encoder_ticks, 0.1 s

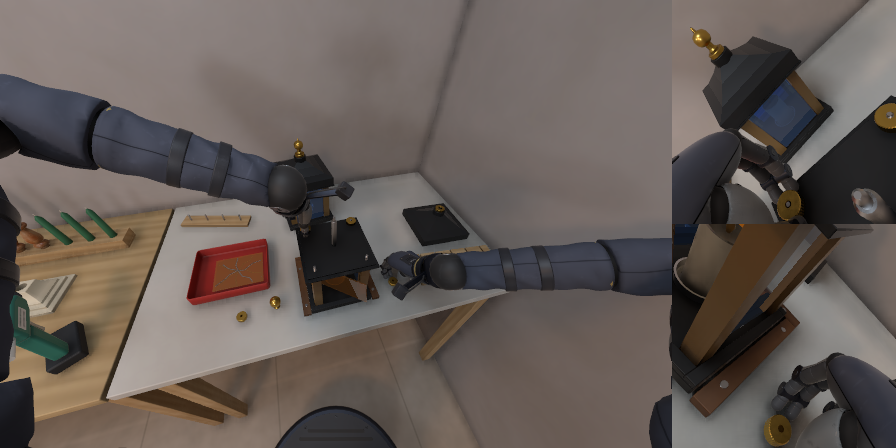R joints 89 52 -123 120 27 -42 73, 479 -163 16, 4 -1 -100, 89 46 3, 34, tips 15 22 124, 24 71 125, 6 71 125, -10 40 66, -21 39 59. L joints 121 24 -126 114 67 -62 103, 530 80 179, 0 -1 -100, -99 -11 0, 18, tips 16 -30 124, 23 -64 125, 6 -62 124, -10 -43 56, -22 -42 51. Torso joints 695. Base. Head 0 45. Camera 131 2 589, 71 0 -70, 0 -100 0
3058,2640,652,3409,2357,1571,2881,34,15,22,124,24,71,125,6,71,125,-10,40,66,-21,39,59,3420,2318,619,3344,2815,1341,3226,18,16,-30,124,23,-64,125,6,-62,124,-10,-43,56,-22,-42,51,695,0,0,2048,2049,2558

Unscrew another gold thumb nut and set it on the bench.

3053,2639,652,3406,2354,1573,2884,33,16,22,125,24,72,125,6,70,125,-10,40,66,-21,39,59,3396,2227,647,3270,2919,1164,3457,3,19,-47,119,22,-56,123,6,-58,123,-10,-43,55,-21,-41,52,695,0,0,2048,2049,2558
